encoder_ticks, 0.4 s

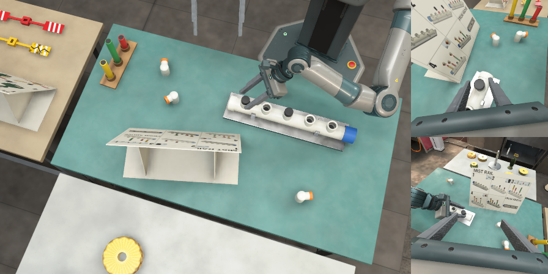R joints 92 50 -48 117 -93 98 37, 601 -236 354, 54 29 -79, 47 -88 0, 128. L joints 66 14 -60 107 -130 86 32, 656 -90 103, 44 -44 -78, -71 -71 0, 53. Torso joints 623. Base. Camera 1235 141 1476, -26 -20 -94, -51 86 -4
3091,2622,1498,3383,988,3161,2465,128,2796,2213,1367,3261,569,3021,2409,53,623,0,0,2048

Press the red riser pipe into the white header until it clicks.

3072,2648,1504,3386,987,3148,2444,128,2806,2216,1374,3269,581,3033,2412,53,623,0,0,2048
